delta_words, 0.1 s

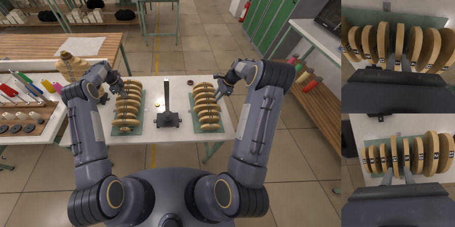R 281 630 549, -26 97 -1, -3 0 100, 31. L -308 676 606, 26 97 1, -3 0 100, 17. Base. Camera 788, 0 83 56, 100 0 0

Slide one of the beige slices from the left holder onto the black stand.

R right 0 L up 30 close 16 B500500500
